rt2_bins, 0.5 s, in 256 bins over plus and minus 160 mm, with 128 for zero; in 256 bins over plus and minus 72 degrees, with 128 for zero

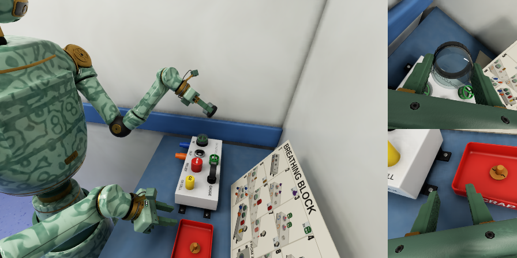R 552 -96 919, 69 39 -62, 48 -88 -1, 38. L 598 298 1110, 81 8 -57, 31 -90 31, 53. Camera 665 -446 1474, -14 83 -53, 98 19 5

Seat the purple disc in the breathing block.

0 56 170 120 130 124 130 147 128 128 128 128 128 128 156
